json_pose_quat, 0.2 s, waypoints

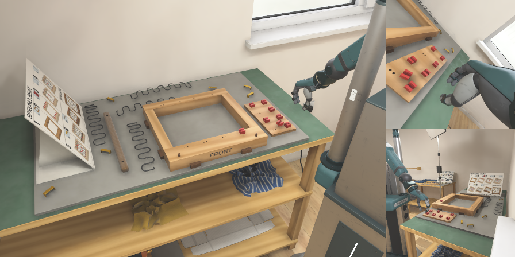R 161 469 93, 1 0 -100, 23 97 0, 35, tips 15 23 124, 21 72 125, 4 74 125. Base. Camera -856 -163 830, 48 63 -61, 79 -61 -1
{"arm": {"position": [0.161, 0.469, 0.093], "rotation": [0.005, 0.114, 0.993, 0.001], "gripper": 0.035, "thumb": [0.015, 0.023, 0.124], "index": [0.021, 0.072, 0.125], "middle": [0.004, 0.074, 0.125]}, "base": [0.000, 0.000, 0.000]}

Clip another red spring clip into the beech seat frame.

{"arm": {"position": [0.101, 0.474, 0.089], "rotation": [0.003, 0.058, 0.998, -0.002], "gripper": 0.029, "thumb": [0.015, 0.024, 0.124], "index": [0.021, 0.071, 0.125], "middle": [0.004, 0.070, 0.125]}}
